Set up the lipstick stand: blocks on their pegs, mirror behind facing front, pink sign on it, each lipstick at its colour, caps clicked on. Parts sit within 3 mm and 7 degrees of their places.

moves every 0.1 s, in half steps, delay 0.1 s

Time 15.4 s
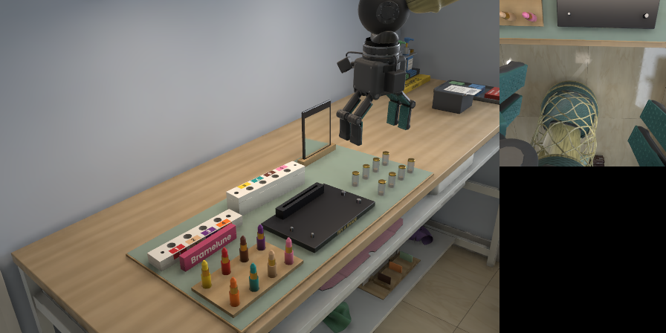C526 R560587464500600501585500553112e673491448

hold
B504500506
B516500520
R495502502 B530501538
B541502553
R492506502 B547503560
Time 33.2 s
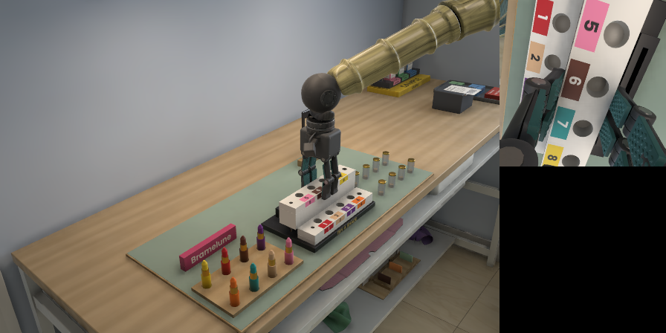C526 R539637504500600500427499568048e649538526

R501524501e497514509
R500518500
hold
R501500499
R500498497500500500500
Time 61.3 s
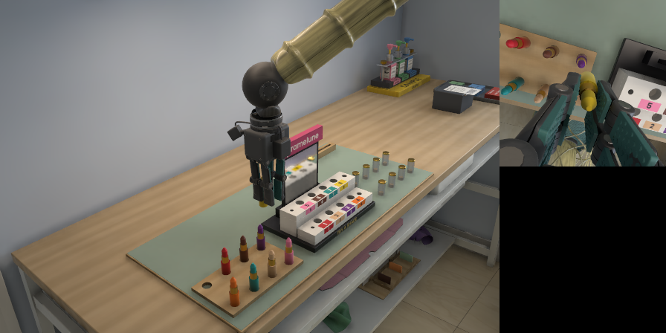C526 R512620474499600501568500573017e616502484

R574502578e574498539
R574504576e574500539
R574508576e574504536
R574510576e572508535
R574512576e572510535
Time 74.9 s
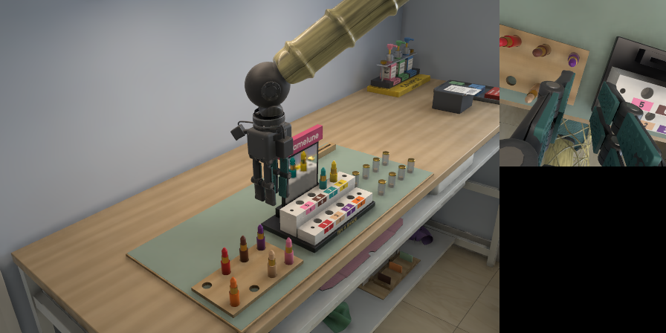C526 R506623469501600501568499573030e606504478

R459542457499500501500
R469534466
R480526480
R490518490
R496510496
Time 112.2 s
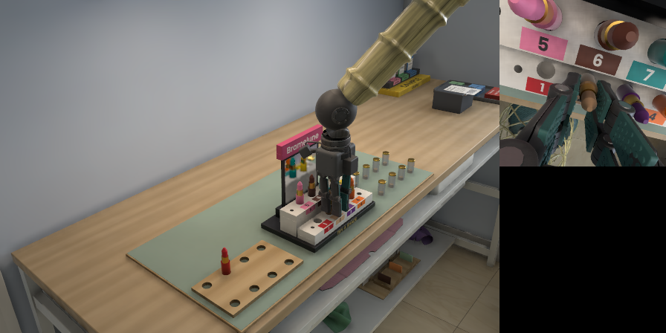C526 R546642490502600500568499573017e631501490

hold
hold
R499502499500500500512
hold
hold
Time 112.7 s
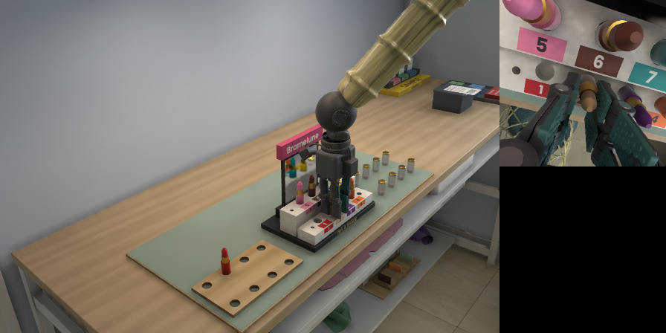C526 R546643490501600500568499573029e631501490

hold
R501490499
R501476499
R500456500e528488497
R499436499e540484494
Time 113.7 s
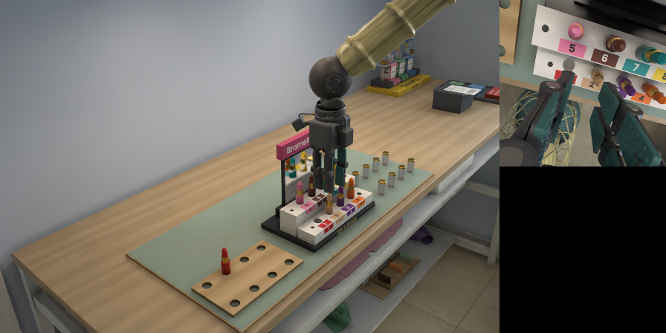C526 R539621485501600500568499573030e637495485

R420484444e433500471
R416496443e426506472
R416506443500500503500e423510472
R419514443e422512471
R419518443e419516471
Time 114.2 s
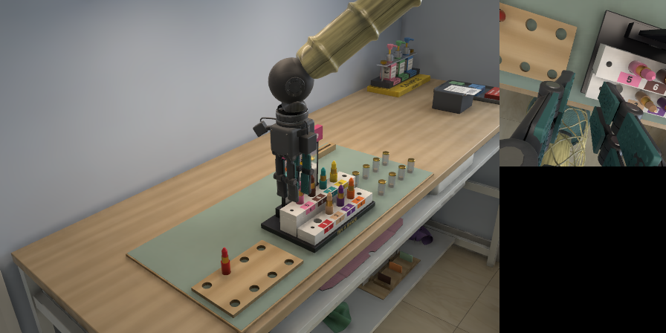C526 R517620470501600501568499573030e617497477

R416522443e419522471
R419526446e420526470
R423530447e425528471
R430532451500500503500
R439532457
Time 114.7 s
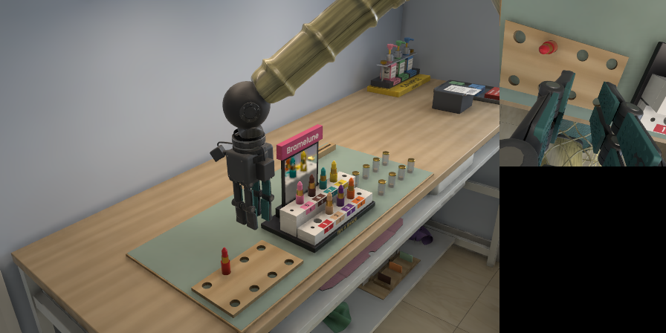C526 R496627455501600501568499573030e595504468

R452528467
R467524476
R480520486
R491514494
R496506499
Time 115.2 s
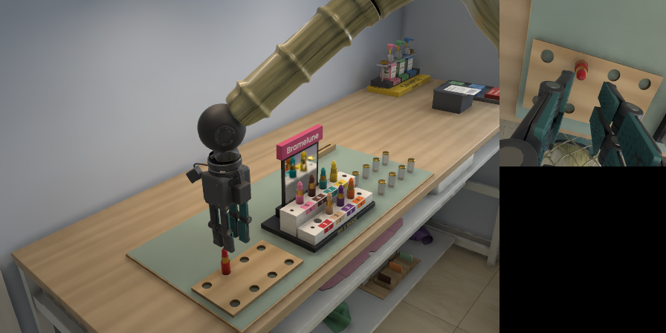C526 R488633449500600501568499573030e586509464

hold
hold
hold
R500512500
R499526499
R497540494e483518506
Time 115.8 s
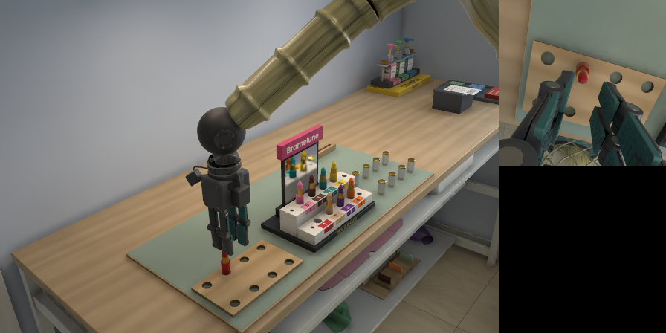C526 R487636449500600501568500573030e584510464

R496546493
R497546497
R499544499
R500534500
R501522499
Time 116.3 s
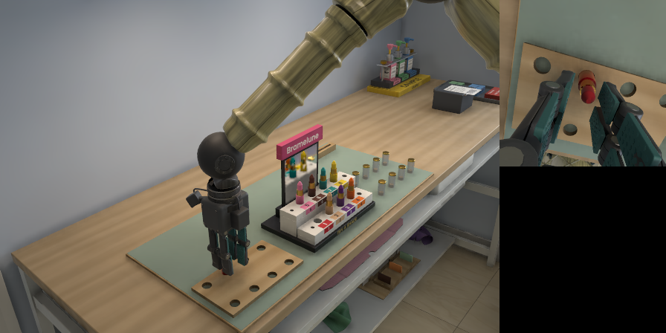C526 R486648449500600500568500573030e579515464

R501510499
hold
R500500500
hold
R500500500499500501470
hold
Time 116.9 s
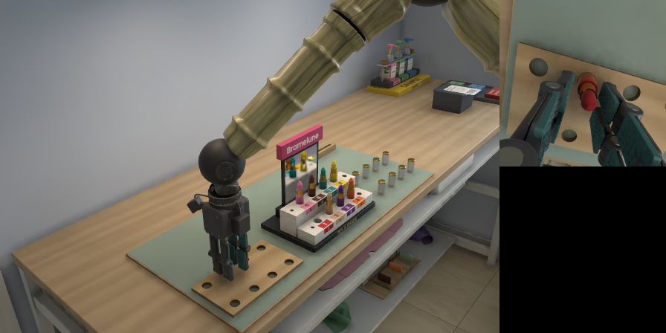C526 R486649449500600500568500573029e578515464

R500498500500500500500
hold
R500496500
R503484500
R506466503
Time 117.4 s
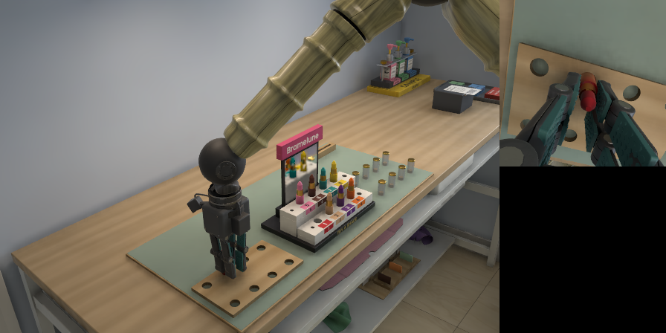C526 R487648449500600500568500573017e579515464

R517444511e538472510
R531430519e555462518
R551428533e571456525
R568436542e579456527
R578452549e585460530
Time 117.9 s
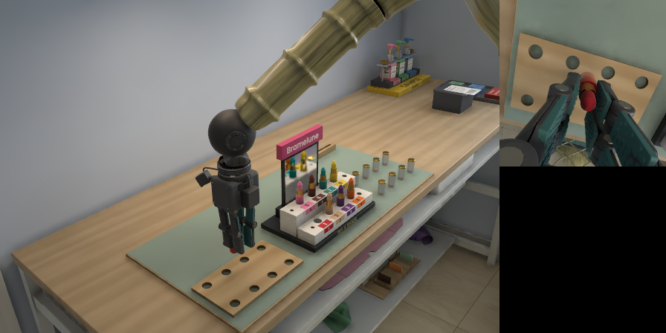C526 R495633454499600500568500573017e595504469

R583464553e584466532
R585476556e582472533
R588486556e581478532
R588496556e578484532
R587504554e575488532
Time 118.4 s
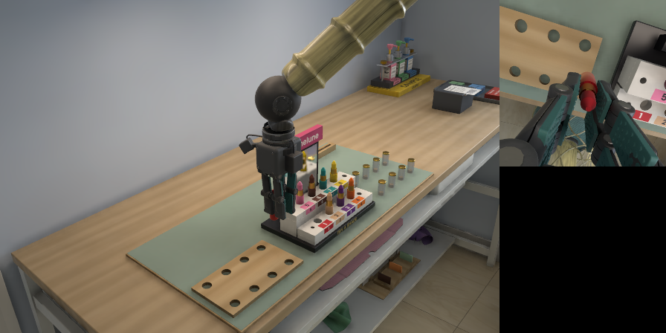C526 R518625468499600500568501573017e618497478

R583516553e564494529
R574526547e553500526
R556534535e530504521
R537538522e509506514
R518534510e493506507
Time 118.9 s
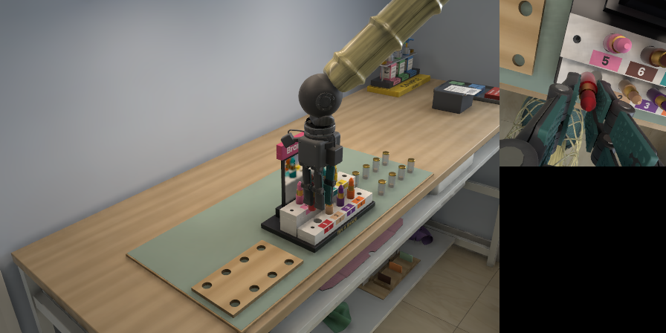C526 R537632480499600500568501573017e629497484

R506526503e489506503
R500514500e492504500
Re497502500
hold
hold
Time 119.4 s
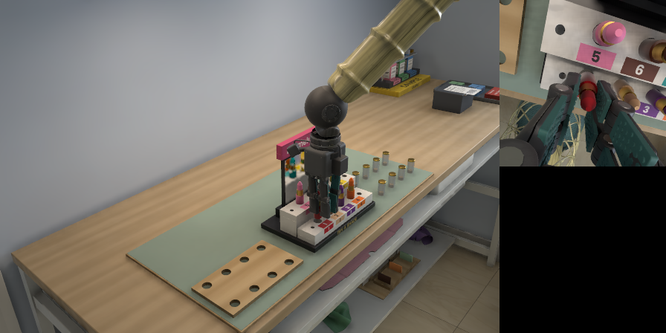C526 R538636481500600500568500573017e628498485

R500514500
R500526500499500501500
R499530499
R499524499
R501514499
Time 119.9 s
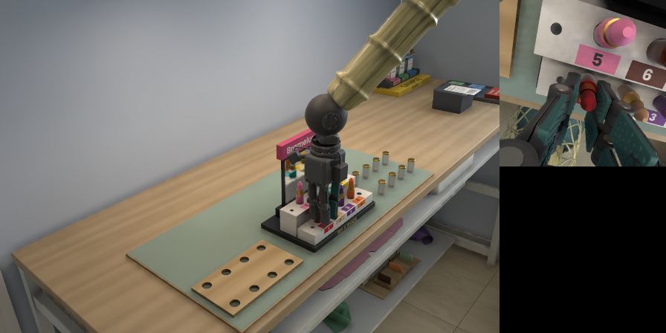C526 R538642481499600499568501573017e624500486

hold
R500500500
hold
R499500499500500500512
R499500499
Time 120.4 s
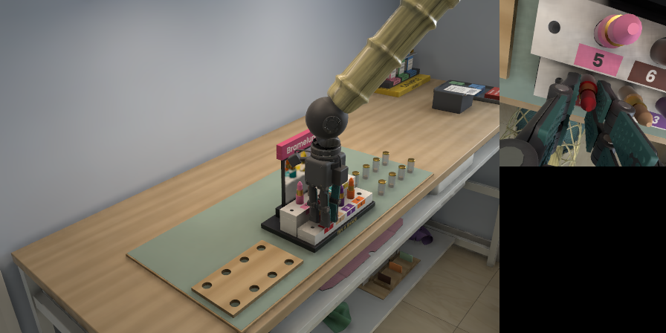C526 R538642481499600500568501573024e624500486

hold
hold
R500498500
R500482500
R500464500e524490501
R500440500e538484498
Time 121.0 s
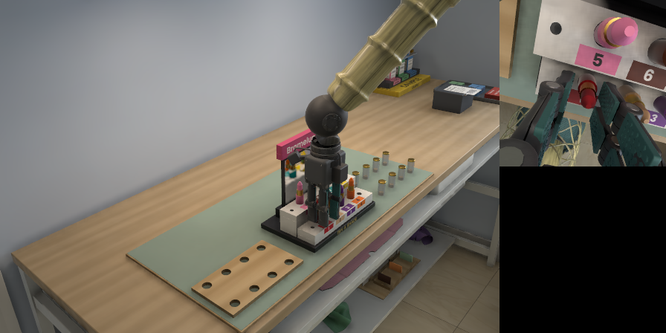C526 R538639481499600500568501573030e626499486

R503426503e548480494
R509424517e558484498
R517430534e562490505
R527442558e565498516
R536456575e565504525
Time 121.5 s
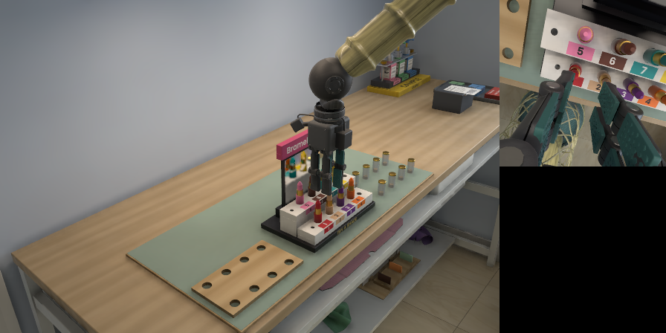C526 R542620489499600500568501573030e642496486

R543474584e563512530
R545486591501500499500e557518533
R546500593e548522533
R546510593e544524532
R546518593e540528534
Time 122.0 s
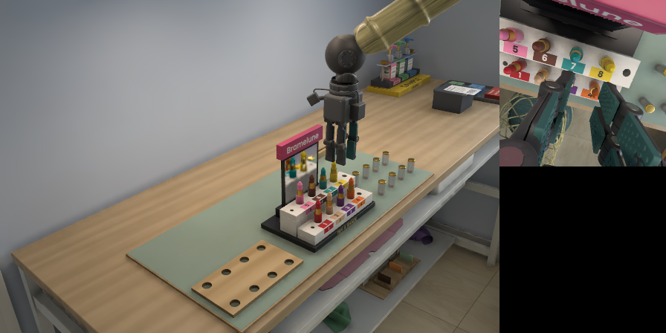C526 R554617513499600500568501573030e658501496

R545526591e534530534
R543534587e527532535
R540542584e522534535
R538550576e514534534
R532554565e507532532
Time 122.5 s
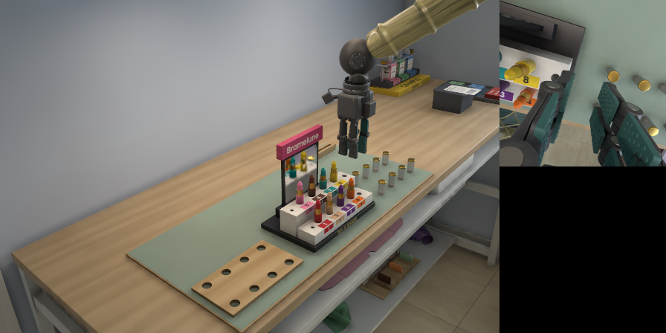C526 R566627536499600499568501573030e666510506

R525554546e499528527
R514548531e495522520
R507538513e490516513
R501524504e490508507
R500512500e494502503
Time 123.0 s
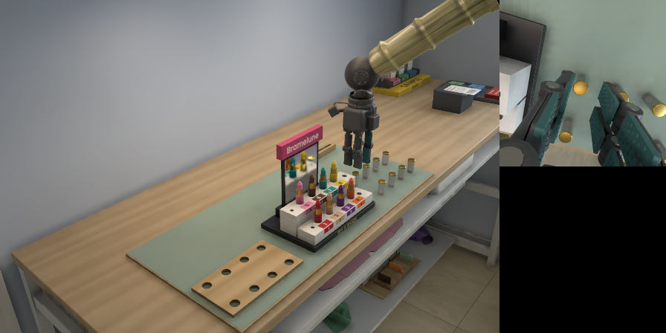C526 R569639544499600500568501573030e665516511

R500504497501500499500e496500501
R500500497
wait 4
R499498499
hold
hold
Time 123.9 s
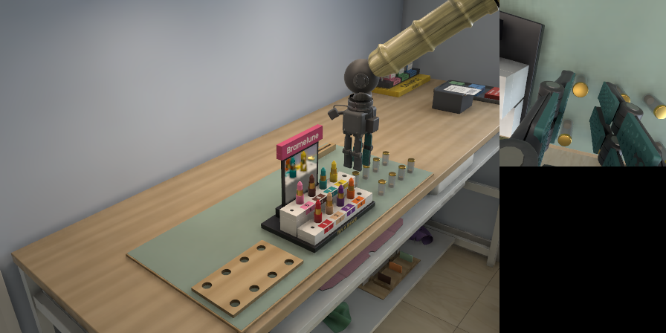C526 R569639544500600500568500573030e664516511

hold
R497512497
R496526496
R497536497
R499540499
R501534499
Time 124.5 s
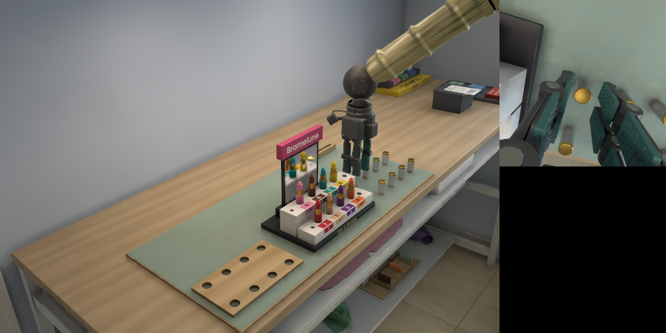C526 R569645543500600500568500573030e660518513

R500522497e497512509
Re500508506
R500502500
hold
hold
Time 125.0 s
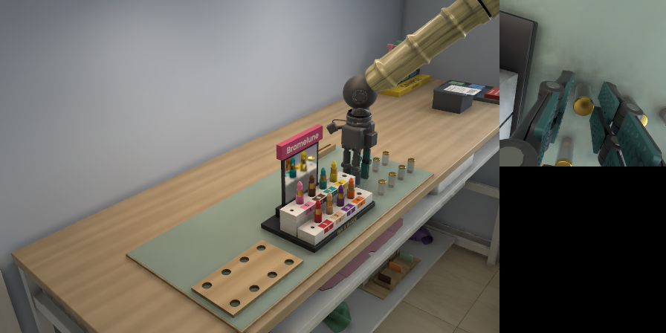C526 R569649543500600500568500573030e660519514

R501500499500500500470
hold
R499498499
hold
R499496499
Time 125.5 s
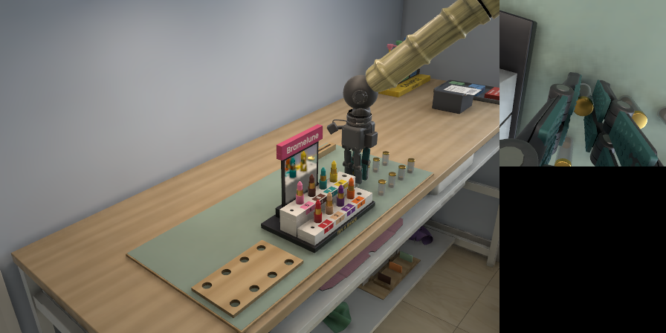C526 R569649543500600500568500573016e660519514

R500484500
R499464499
R496440493
R487422485e521472476
R477414472e514468472
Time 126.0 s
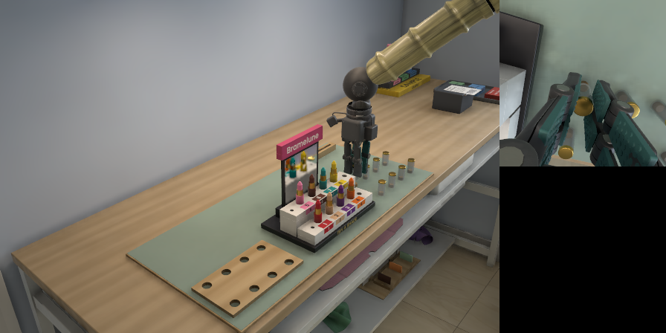C526 R568640542500600500568500573016e663515510

R466414461e501464467
R456422448e484464465
R447432437e474466466
R443446433e466470466
R438454429e459472468
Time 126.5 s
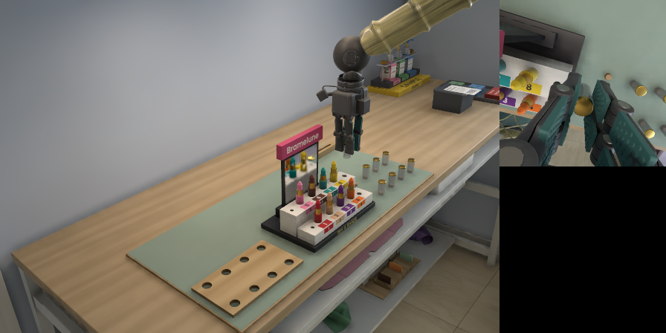C526 R557619529500600501568499573016e659505500

R436464426e453476468
R433472423e449478469
R434482421e445482471
R434488421e443484469
R436496426e442488471
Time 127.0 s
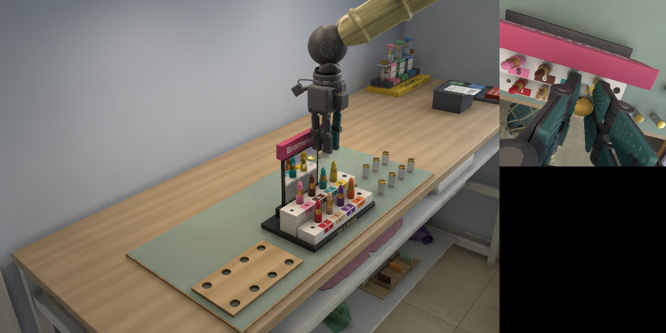C526 R540612509500600501568499573016e644499492

R440502430e442492474
R450510443e449496481
R464518457e459500488
R479520473e473504493
R489518486e484504499
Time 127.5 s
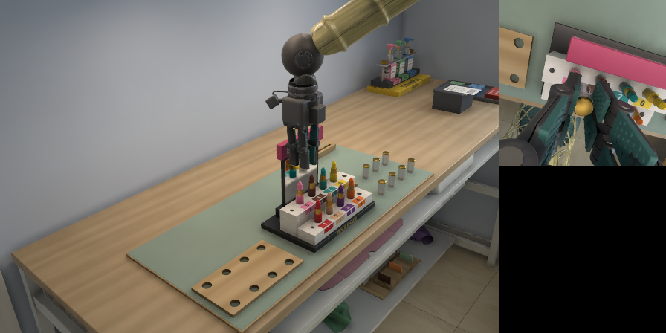C526 R527614494500600501568499573016e631498486

hold
R500504500
hold
R500500500
R499502499
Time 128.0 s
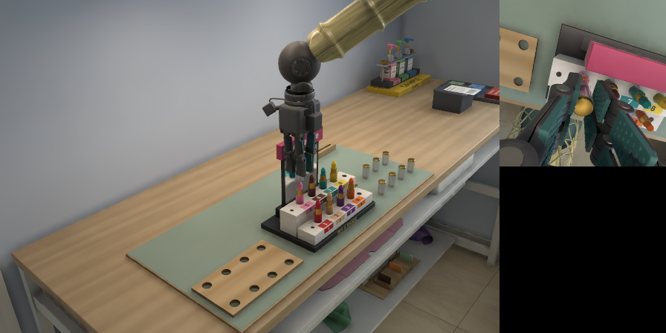C526 R526616493500600500568500573016e630499487

R501514499
R501528499
R500530500
R500524500
R500518497
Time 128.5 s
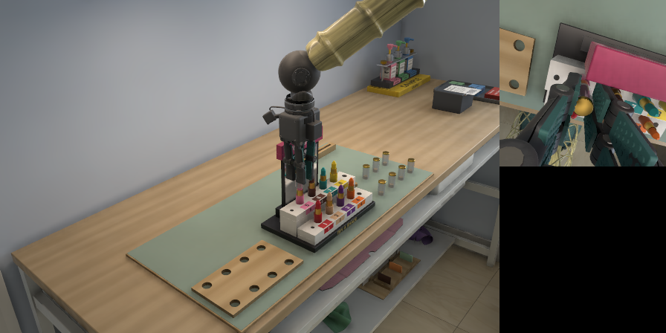C526 R526622493500600500568500573016e627500487

R500514497
R500510500
hold
hold
R500506500
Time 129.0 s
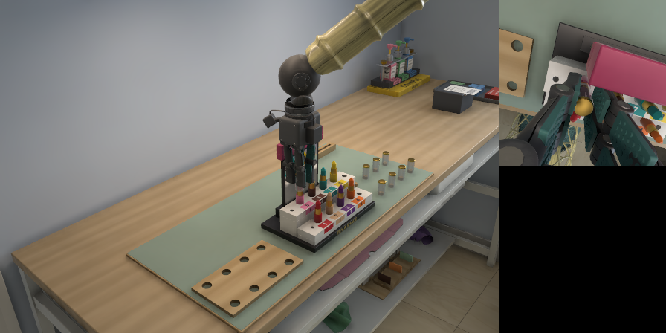C526 R526623493500600501568500573016e626500487

R500504500
R496504504
R490504507
R491504497
R498506484e499500499
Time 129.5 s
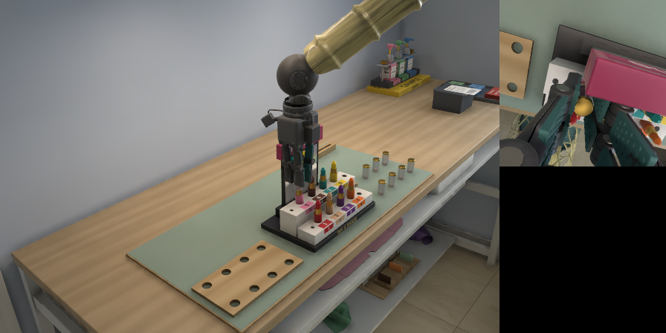C526 R525623493500600500568500573016e626501487

R510506484e510496498
R520506494e518498504
R516508510
R504508521
R490504516
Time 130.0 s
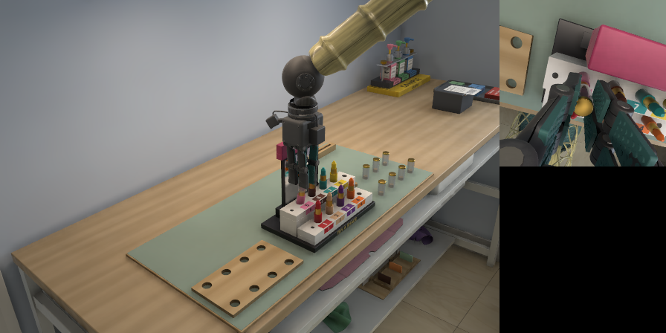C526 R527624493499600500568500573016e628501488

R483500503
R490504493
R503506489
R507504493
hold
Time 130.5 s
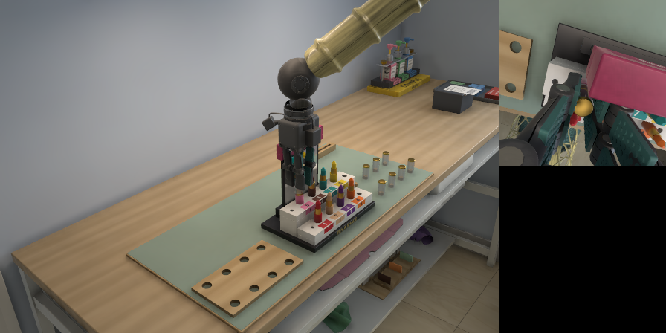C526 R526625493500600500568500573016e626501487

hold
hold
hold
R500512500
R500522500
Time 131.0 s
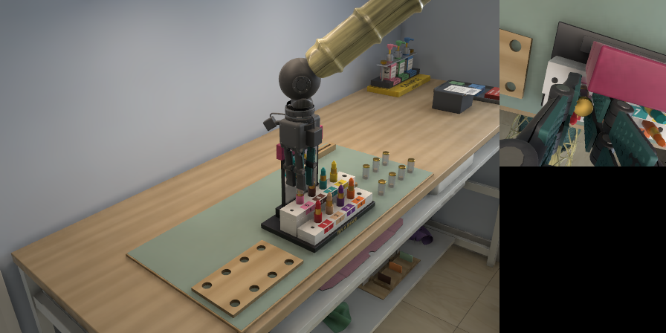C526 R526625493500600500568500573016e626501488

R500528500
R501532499
R500532500
R500530500
R500516500e500508511
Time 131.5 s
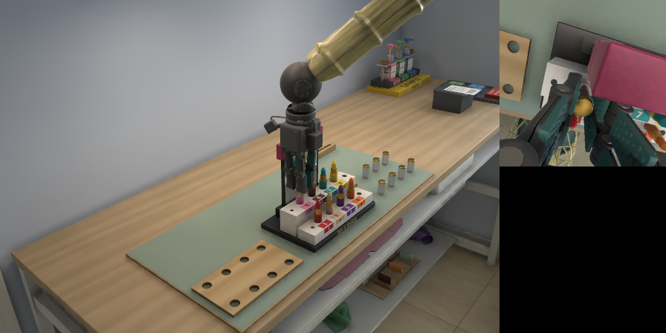C526 R526626492499600501568500573016e625501487

R500502500
R500498500
hold
hold
R500500500500500500514
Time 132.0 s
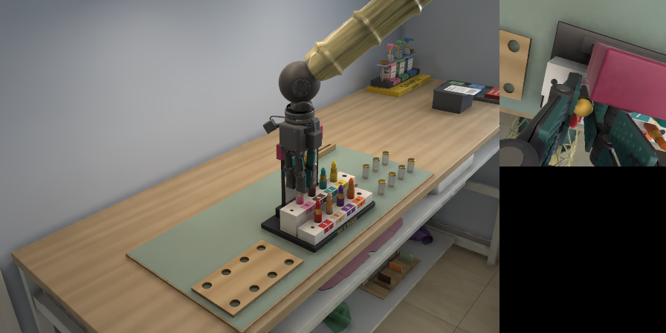C526 R526626492500600500568500573015e625501488

hold
hold
hold
R500490500
R500474500
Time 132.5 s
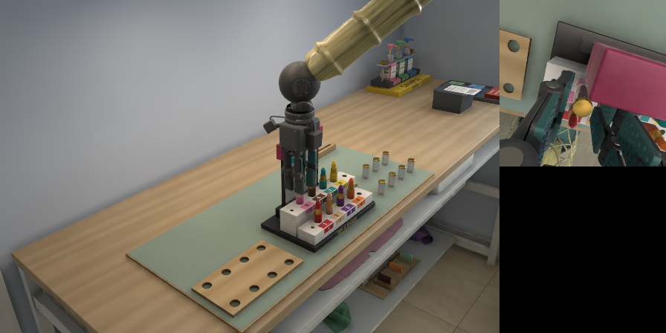C526 R526626493500600500568500573030e626501488

R503456503
R510444510
R521446524e547490504
R536458541e557496514
R550476557e562502522
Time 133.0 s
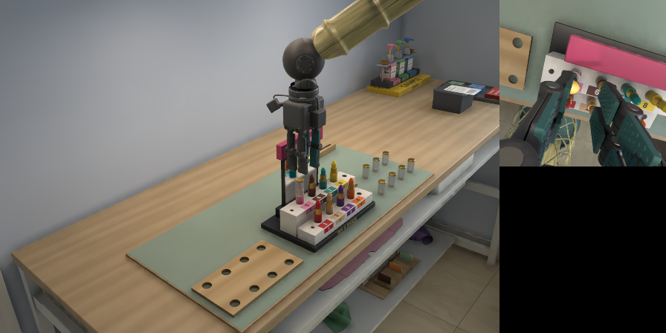C526 R531613498500600500568500573030e636498488

R562492571e564506529
R567508577e563514533
R570520580e561518535
R567528577e557522533
R566530576e553522532
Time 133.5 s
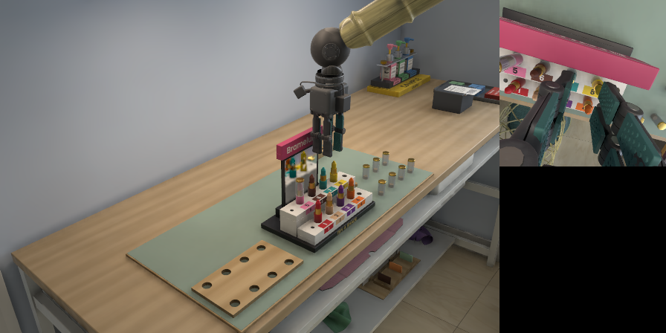C526 R548615518499600500568501573030e653503497

R564534574e548524531
R564538574e546526531
R563544576e543530531
R562546574e541530529
R560546570e538532529
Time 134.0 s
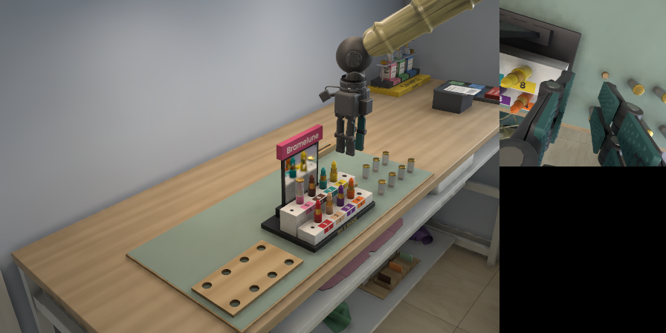C526 R566626539500600500568500573030e666511506

R557544564e536530527
R549542556e527528524
R537538545e520524520
R527532529e511518514
R517524517e506512508
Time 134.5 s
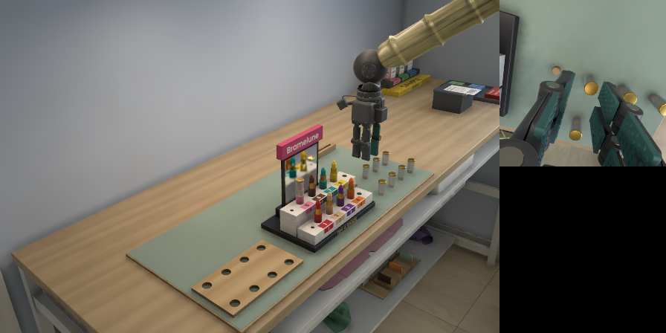C526 R578637552500600500568500573030e673518512

R509514508
R501506501
hold
hold
hold
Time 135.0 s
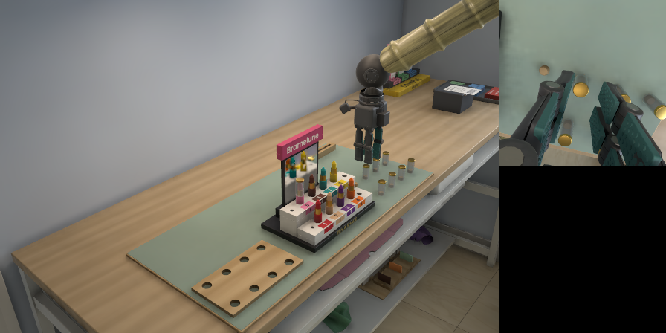C526 R579639554500600500568500573030e673519513

R499510499
R497524497
R496536496
R497540497
R499534499e492514511
R500522500e496512510
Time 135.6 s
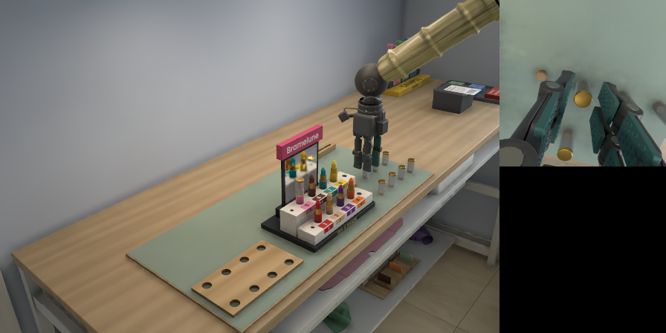C526 R578647553500600500568500573030e669522515

R500510500
hold
hold
R500498497500500500470
hold
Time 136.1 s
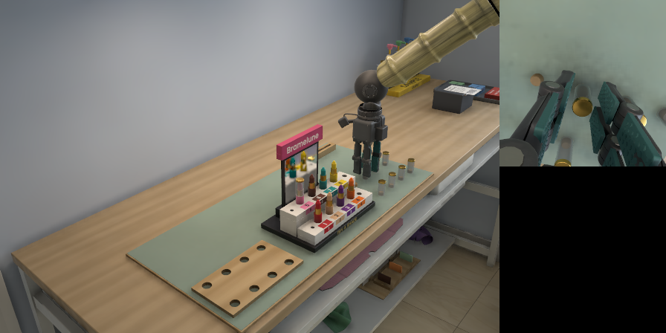C526 R578649553500600500568500573030e669522516

hold
hold
R499496499
R499482499
R497466497
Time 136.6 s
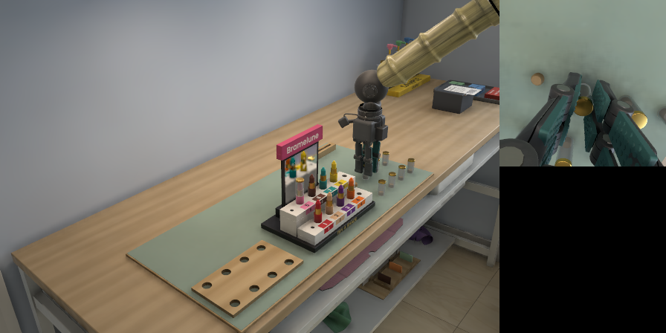C526 R578649553500600500568500573016e669522515

R491444489
R483428480e512472476
R471418466e505468472
R463420455e494464469
R451430444e481462468
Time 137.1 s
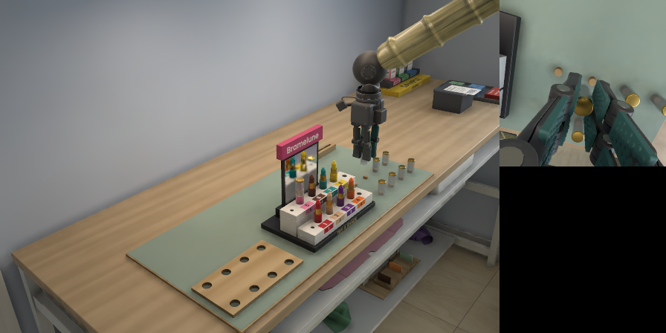C526 R574632548500600500568500573016e671514509

R446440435e471464469
R440450430e463466469
R438458429e459470471
R437468424e454474472
R436474423e452476472
